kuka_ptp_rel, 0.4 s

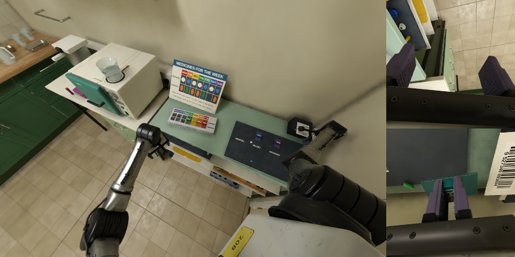R joints -6 36 98 55 1 -91 55, -32 -806 961, 0 -1 -100, 47 -88 1, 12. L joints 51 -1 -64 74 45 -100 62, 512 -76 1077, 0 0 -100, 0 100 0, 94. Torso joints 582. Base. Camera 209 -45 1714, 37 -34 -87, -67 -74 0

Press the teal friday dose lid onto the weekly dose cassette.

R: PTP_REL {A1 6.35, A2 -8.24, A3 -5.87, A4 18.11, A5 -2.75, A6 -9.42, A7 4.27}
R: GRIP(0.0)
L: PTP_REL {A1 -0.05, A2 -0.07, A3 -0.02, A4 -0.01, A5 -0.01, A6 0.02, A7 0.06}
